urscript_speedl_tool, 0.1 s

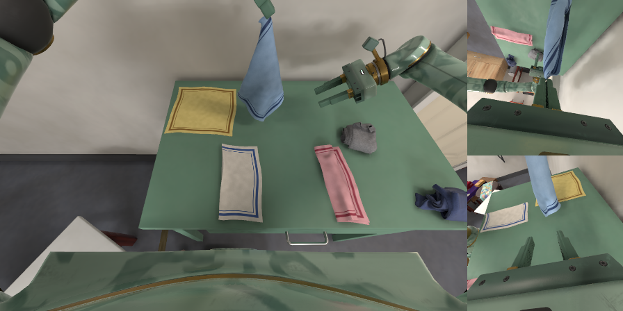R 265 377 423, -82 58 0, 1 1 100, 46. L 68 163 437, 67 74 -2, 1 1 100, 2. Base. Head 0 60. Camera 1304, 0 87 50, 100 0 0

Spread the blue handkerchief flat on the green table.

speedl(in_tool([0.008, -0.014, 0.006, 0.00, 0.00, 0.00]), a=5) # right
rq_move(149) # right
speedl(in_tool([-0.004, -0.002, -0.001, 0.00, 0.00, 0.00]), a=5) # left
rq_move(255) # left
set_base([0.000, 0.000, 0.00])
set_head([0.00, 0.00])
